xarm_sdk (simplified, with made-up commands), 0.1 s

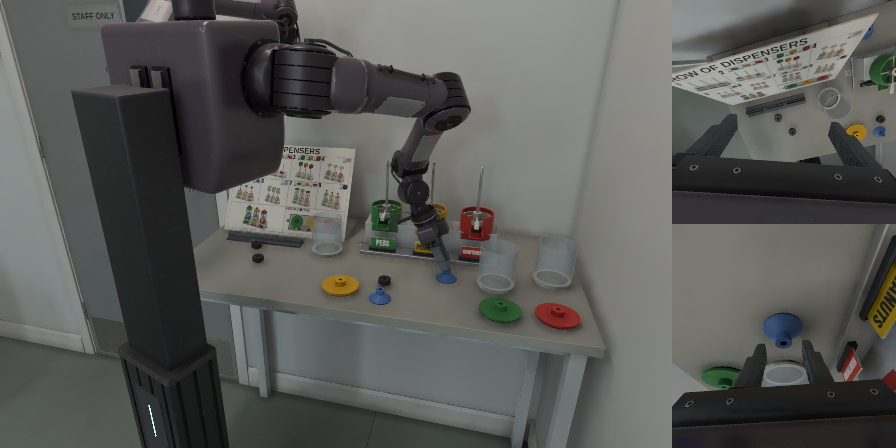R 540 -292 911, 14 -41 -90, 94 34 0, 42. L 559 248 1259, 0 0 -100, 0 -100 0, 110. Base. Camera -507 -704 1491, 74 54 -39, 58 -81 -2
right.set_servo_cartesian([540.1, -291.5, 910.5, -179.7, 25.8, 109.9])
right.set_gripper_position(324)
left.set_servo_cartesian([558.7, 248.1, 1259.4, 179.9, 0.0, -0.1])
left.set_gripper_position(850)
base.move(0.0, 0.0, 0.0)

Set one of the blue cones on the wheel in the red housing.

right.set_servo_cartesian([539.2, -291.2, 895.8, -180.0, 26.2, 109.8])
left.set_servo_cartesian([559.0, 248.0, 1259.2, 179.9, 0.1, 0.0])
base.move(-0.1, 0.1, 0.0)
